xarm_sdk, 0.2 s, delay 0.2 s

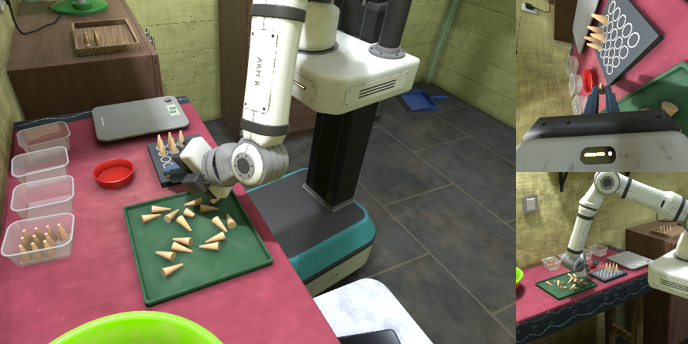R 523 176 52, 34 -79 -51, -46 33 -83, 11. Base. Camera 715 721 506, -46 -64 -62, -83 56 4
arm.set_servo_cartesian([522.9, 175.8, 51.9, -121.5, -14.4, -147.9])
arm.set_gripper_position(88)
base.move(0.0, 0.0, 0.0)

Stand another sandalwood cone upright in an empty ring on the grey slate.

arm.set_servo_cartesian([498.4, 145.7, 52.1, -137.5, -40.7, -114.2])
arm.set_gripper_position(70)
base.move(-0.1, 0.0, 0.0)
